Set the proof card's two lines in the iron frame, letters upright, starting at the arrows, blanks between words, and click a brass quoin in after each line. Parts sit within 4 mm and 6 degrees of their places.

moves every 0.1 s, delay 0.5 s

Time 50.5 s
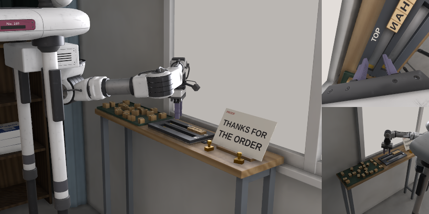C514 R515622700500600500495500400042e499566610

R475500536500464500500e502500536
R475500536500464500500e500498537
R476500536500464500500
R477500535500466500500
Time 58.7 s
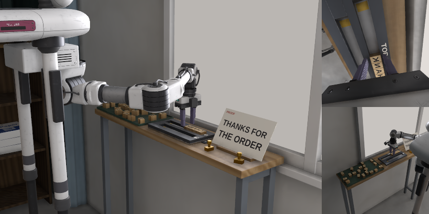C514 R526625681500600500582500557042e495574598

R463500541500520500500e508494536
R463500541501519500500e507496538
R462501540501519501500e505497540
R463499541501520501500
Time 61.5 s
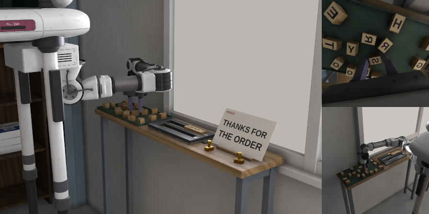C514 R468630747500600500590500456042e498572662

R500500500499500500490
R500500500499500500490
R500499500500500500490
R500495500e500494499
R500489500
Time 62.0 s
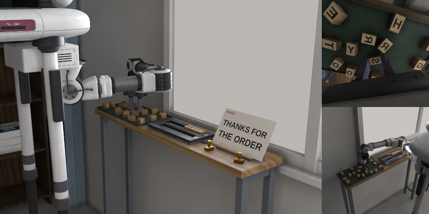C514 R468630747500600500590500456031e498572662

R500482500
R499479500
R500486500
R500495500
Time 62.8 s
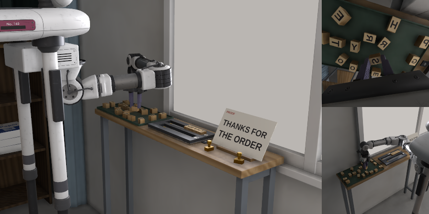C514 R468622747500600500590500456031e498568663

R525493473500487500500e508496469
R532495466500483500500e509498459
R535498462500481500500
R535500462499481500500
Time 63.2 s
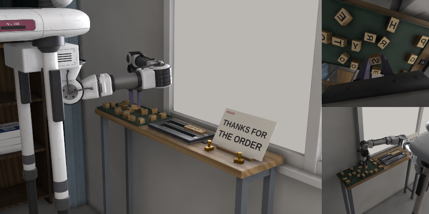C514 R469622746500600500591500458031e498568661

R535500462499481500500
R535500462500481500500e501504457
R535500462500481500500e499502457
R535500463500480499500e497502462
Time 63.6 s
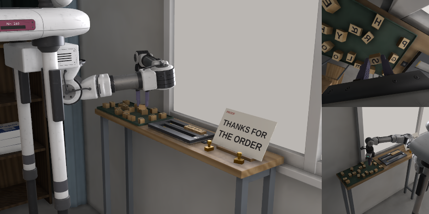C514 R483619730500600500599500483031e502567645

R535500463499480499500e495502462
R535500462499481500500e494504465
R535500462500481500500e493504466
R534501463500481500500e492503469
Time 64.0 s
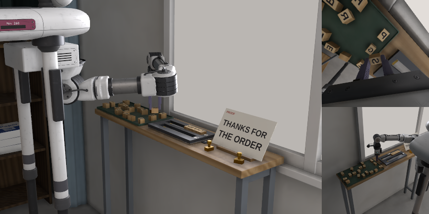C514 R496619716499600500600501508031e502570627

R532505465500482499500e491504471
R530505468500484499500
R523505475499487500500
R515506484499491500500
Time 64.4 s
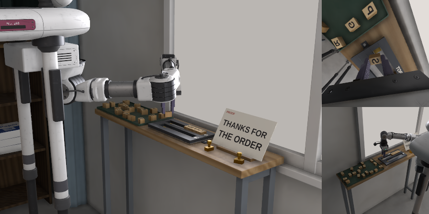C514 R512619698500600500592500539031e500571611

R507505492
hold
R500500500
hold
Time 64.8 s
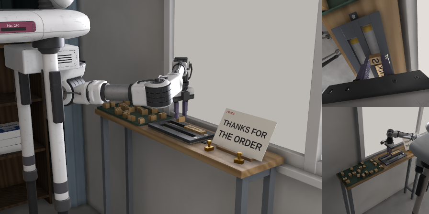C514 R523622685500600500581501558031e496573601

hold
R500504500
R501508500
R501510499
R501509499
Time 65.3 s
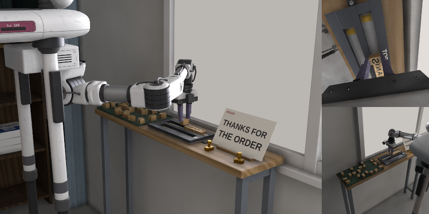C514 R524623684500600500580500559031e496574600

R500509499
R501509499
R501510499
R501506499
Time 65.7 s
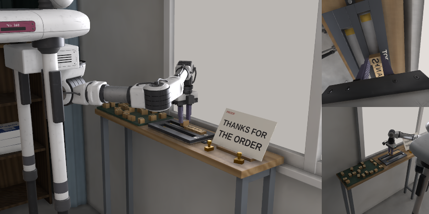C514 R525625684500600500581500559031e496576600

hold
hold
R500502500500499500511
hold
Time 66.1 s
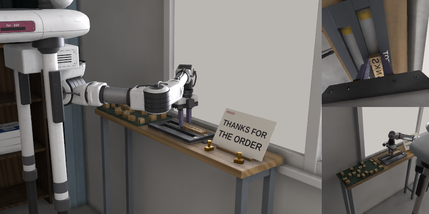C514 R525629684500600499580500559031e496578599

R500502500500500500500
hold
hold
R500500500
R500495500
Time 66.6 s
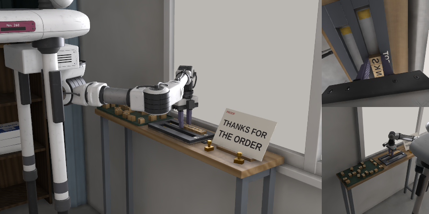C514 R525629684500600500580500560031e496578599

R500489500
R496486503500503500500
R487486508500509500500e501491503
R476489515500516500500e503490508
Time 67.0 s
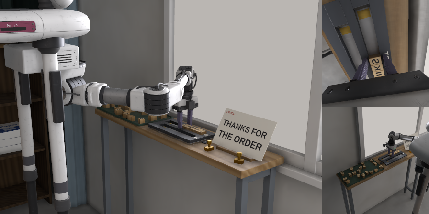C514 R525630684500600500580500560042e496578599

R465492522500523500500e505493514
R459494526500528500500e506495517
R457497527500529500500e507497521
R457499527500529500500e507496523
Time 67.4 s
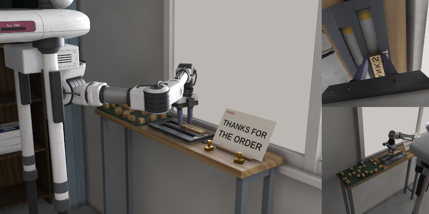C514 R524625684500600500582500557042e496576600

R457501527500529501500e507496526
R458501527500529501500e506494529
R458500527501529500500
R457500527501529500500
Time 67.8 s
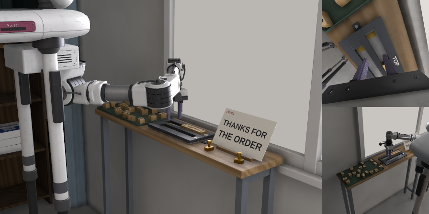C514 R509622694500600500597500525042e498573607

R457500527500530501500
R459501526500529501500
R462501524500526500500
R468501520501522500500e500493529
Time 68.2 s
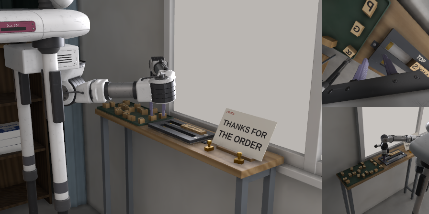C514 R491622706500600499599500484042e501571619

R477502514501516501500
R487502508500510501500
R494501504
R499500501
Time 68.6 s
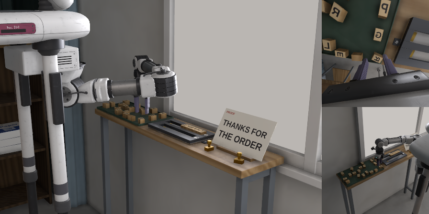C514 R473622717500600499583499445042e502569635

hold
hold
hold
R500506500
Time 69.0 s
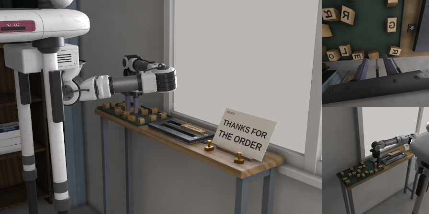C514 R465623723500600499570500429042e502568641

R499513500
R499515500
R500512501
R500508500
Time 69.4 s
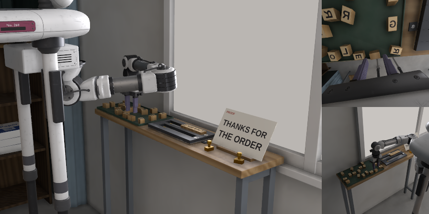C514 R465623723500600500570500429042e502568641

R500506500
hold
hold
R500500500500500500460
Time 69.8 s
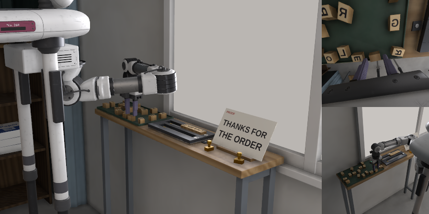C514 R464628723500600500570500429042e502571641

R500500500500500500460
R500500500500500500460
hold
hold
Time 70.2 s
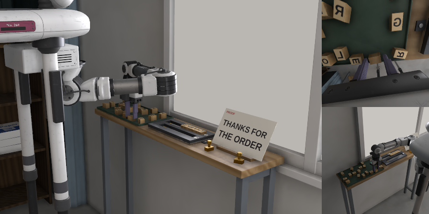C514 R464630723500600500570500429042e502572641

R500500500500500500490
R501499500500500500490
R500494500500500500490
R500488500
R500482500e499488500
R500480500e499486499
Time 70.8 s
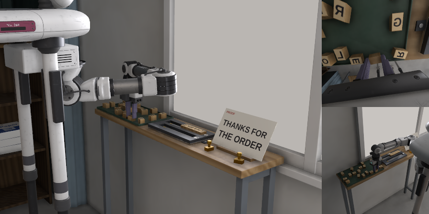C514 R464630723500600500570500429031e502572641

R500486500
hold
hold
hold
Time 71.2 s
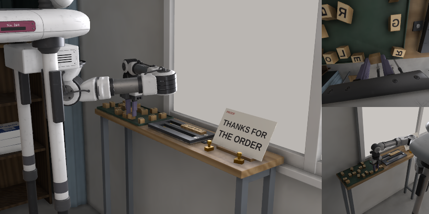C514 R464625723500600500570500429031e502569641

R508497495500507500500
R518494489500515500500
R529494483500524500500
R536496479500531500500
R539498477500534499500e498495464
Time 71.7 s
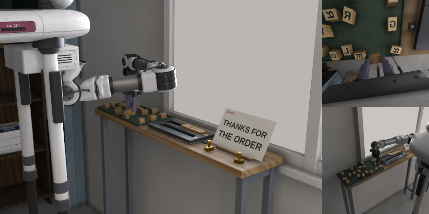C514 R465622723500600500570500429031e502567641

R540499477500534499500e496493467
R540500477500534500500e495495469
R540500477500535500500
R540500477500535500500
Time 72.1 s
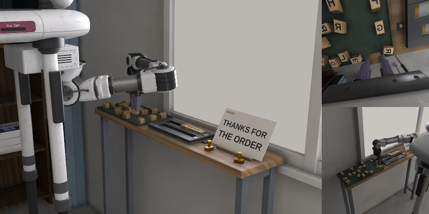C514 R473620717500600500549500413031e502566631

R540500477500534500500
R540500477500534500500e494497478
R540501477500534499500e494496480
R537503478500532499500e495499484
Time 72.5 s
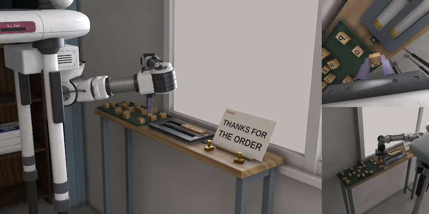C514 R490619707500600500500500400031e500564617

R533506480500528500500e496501488
R526507485500522500500
R518506490500515499500
R509503496500507499500
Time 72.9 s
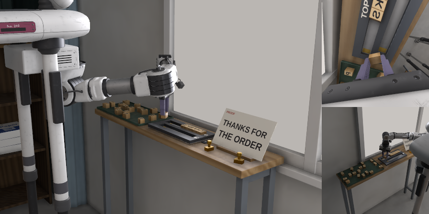C514 R509619696500600500446500416031e498564607

R502501499500502500500
hold
hold
R500504500
